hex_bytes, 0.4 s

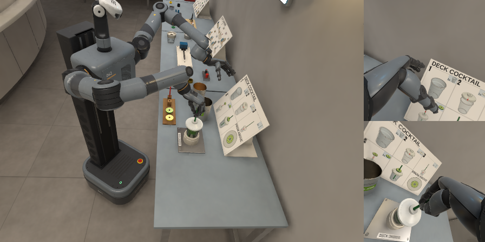R 159 740 800, 10 99 -10, 97 -12 -19, 0, tips 16 40 122, 24 49 124, 6 56 125, -13 47 121. L 351 707 1105, 52 57 -63, -78 1 -63, 96, tips 17 13 122, 29 -106 123, 6 -107 125, -18 -107 121. Base. Camera 960, 8 71 70, 99 -12 0

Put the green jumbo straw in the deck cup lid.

8097FD835800800800FFF800800800800800800800800800800800800800800800800800800000800800800800800800800800800800800800800800800
